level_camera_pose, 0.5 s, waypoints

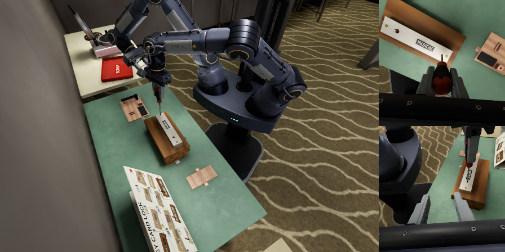R -208 529 810, 67 53 -52, -62 0 -79, 41. L -143 548 654, -6 99 -9, -78 0 62, 26. Base. Camera 783, -1 76 65, 100 1 0
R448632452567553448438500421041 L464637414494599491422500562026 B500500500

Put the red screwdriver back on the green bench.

R448632452567553448439500421041 L470638412506599485405501468001
